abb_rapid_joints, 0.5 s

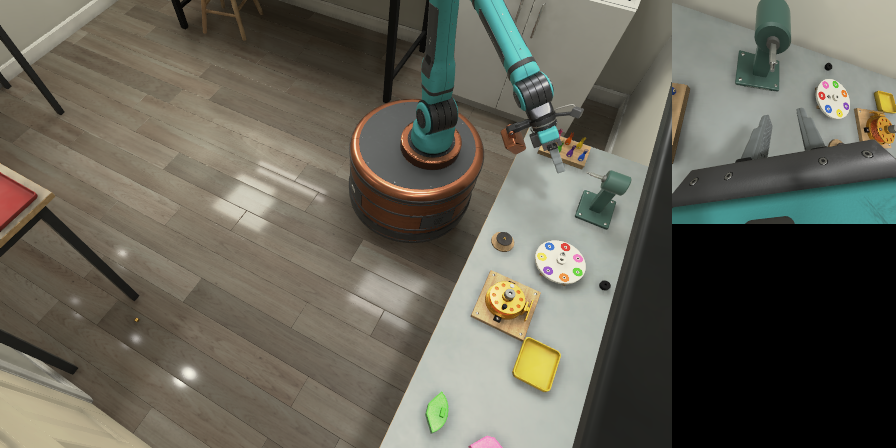R joints 43 -16 125 25 30 101, 504 -353 939, 64 -32 -70, 12 -86 50, 36. Base. Camera 334 -1342 1952, -26 46 -85, 89 45 -3
MoveAbsJ [43.3,-16.5,124.5,25.0,29.8,101.5], vmax, fine, tool0;
g_MoveTo 36.0;
Set_base [0.0,0.0,0.0];

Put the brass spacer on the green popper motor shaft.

MoveAbsJ [58.0,-16.1,118.2,13.1,55.8,54.5], vmax, fine, tool0;
Set_base [0.0,-0.1,0.0];
